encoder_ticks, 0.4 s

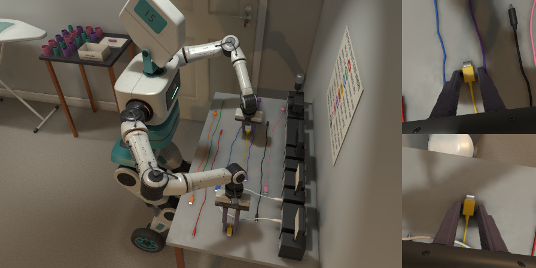R joints 84 59 -98 95 -108 88 -52, 472 -417 15, 0 -29 -96, -100 0 0, 31. L joints 104 19 -126 91 -84 75 -25, 475 174 15, 1 29 -96, 100 -5 0, 32. Torso joints 286. Base. Camera 535 -1110 1159, -18 72 -68, 98 22 -2
3002,2724,938,3127,819,3046,1454,31,3231,2260,617,3089,1096,2898,1764,32,286,0,0,2048

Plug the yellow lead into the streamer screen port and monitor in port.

3001,2723,937,3126,818,3044,1454,0,3229,2260,617,3088,1095,2896,1765,0,286,0,0,2048
